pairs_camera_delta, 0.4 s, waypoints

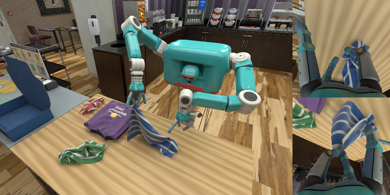R -53 38 852, -1 98 18, 80 12 -59, 0, tips 0 -7 125, 75 0 122, 0 5 127, -75 0 122. L 214 176 929, 3 83 55, 51 47 -73, 26, tips 0 20 123, 92 0 112, 0 -19 123, -96 0 108. Base. Camera 1590, -2 -83 -55

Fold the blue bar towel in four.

R: position x=-10 y=+5 z=-11 rotation rx=-0.1 ry=+0.0 rz=+0.0 thumb thumb_x=+0 thumb_y=+28 thumb_z=-21 index index_x=+1 index_y=+0 index_z=+0 middle middle_x=+0 middle_y=-44 middle_z=-36 ring ring_x=+0 ring_y=+0 ring_z=+0 | L: position x=-45 y=+23 z=+30 rotation rx=-0.2 ry=-10.5 rz=-6.4 grip=+1 thumb thumb_x=+0 thumb_y=+0 thumb_z=+0 index index_x=+4 index_y=+0 index_z=-4 middle middle_x=+0 middle_y=+0 middle_z=+0 ring ring_x=+0 ring_y=+0 ring_z=+0 | base forward=+0 left=+0 turn_left=+0.0
